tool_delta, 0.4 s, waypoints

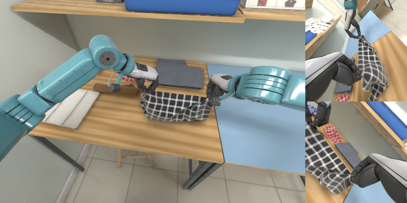R 217 372 346, 2 99 15, -5 -15 99, 0, tips 16 41 123, 21 56 125, 5 57 125. L -17 371 382, 2 99 16, -95 7 -31, 0, tips 13 -43 123, 20 -55 125, 4 -53 124. Base. Head 9 49. Camera 1330, 0 75 66, 100 0 0

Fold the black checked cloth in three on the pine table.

R500498502500500500499t500504499i500496499m500498499 L502501501500501500500t504486495i499512495m501503498 B500500500
